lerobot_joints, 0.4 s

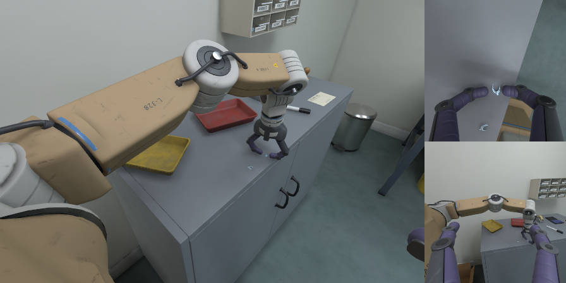R joints 120 53 -98 144 -2 -7 -154, 278 3 353, 15 99 -7, 98 -15 -8, 126, tips 0 -74 146, 0 74 147. L joints 102 11 -125 39 -68 25 -129, 573 302 -1, 14 4 -99, 30 -95 0, 21, tips 0 19 130, 0 -19 130. Torso joints 406. Camera 92 60 467, 55 55 -63, 71 -71 0
{"right_j1.pos": 120.3, "right_j2.pos": 53.3, "right_j3.pos": -97.9, "right_j4.pos": 144.5, "right_j5.pos": -2.2, "right_j6.pos": -7.4, "right_j7.pos": -153.8, "right_grip.pos": 100, "right_thumb_x.pos": 0.0, "right_thumb_y.pos": -74.4, "right_thumb_z.pos": 146.1, "right_index_x.pos": 0.0, "right_index_y.pos": 73.6, "right_index_z.pos": 146.7, "left_j1.pos": 101.6, "left_j2.pos": 11.3, "left_j3.pos": -125.4, "left_j4.pos": 39.4, "left_j5.pos": -67.7, "left_j6.pos": 25.0, "left_j7.pos": -129.5, "left_grip.pos": 17, "left_thumb_x.pos": 0.0, "left_thumb_y.pos": 19.1, "left_thumb_z.pos": 130.3, "left_index_x.pos": 0.0, "left_index_y.pos": -18.6, "left_index_z.pos": 130.3, "t1.pos": 406.4}

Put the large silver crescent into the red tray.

{"right_j1.pos": 120.3, "right_j2.pos": 53.3, "right_j3.pos": -97.9, "right_j4.pos": 144.5, "right_j5.pos": -2.2, "right_j6.pos": -7.4, "right_j7.pos": -153.8, "right_grip.pos": 100, "right_thumb_x.pos": 0.0, "right_thumb_y.pos": -74.4, "right_thumb_z.pos": 146.1, "right_index_x.pos": 0.0, "right_index_y.pos": 73.6, "right_index_z.pos": 146.8, "left_j1.pos": 101.6, "left_j2.pos": 11.3, "left_j3.pos": -125.4, "left_j4.pos": 39.4, "left_j5.pos": -67.7, "left_j6.pos": 25.0, "left_j7.pos": -129.5, "left_grip.pos": 8, "left_thumb_x.pos": 0.0, "left_thumb_y.pos": 14.3, "left_thumb_z.pos": 130.3, "left_index_x.pos": 0.0, "left_index_y.pos": -11.0, "left_index_z.pos": 130.3, "t1.pos": 406.4}
